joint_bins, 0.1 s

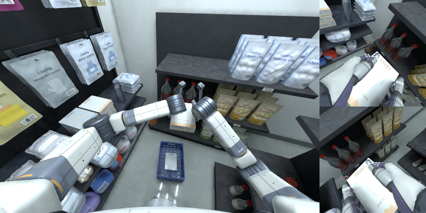R joints 30 27 -31 120 16 -100 130, 568 -152 1017, 51 56 -65, 32 -83 -46, 30, tips 69 87 87, 32 127 112, 5 138 117, -21 129 111, -46 109 97. L joints 62 6 -74 94 29 -86 149, 571 -140 1016, 28 -71 -65, -60 -65 45, 30, tips 68 -88 86, 32 -128 110, 5 -138 117, -21 -129 111, -46 -109 97. Torso joints 769. Base. Head 0 45. Camera 132 0 1483, 71 0 -71, 0 -100 0

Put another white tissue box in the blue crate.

128 128 128 128 128 128 128 75 128 128 128 128 128 128 128 128 128 128 128 128 128 128 128 128 128 128 128 128 128 128 76 128 128 128 128 128 128 128 128 128 128 128 128 128 128 128 128 128 128 126 128 128
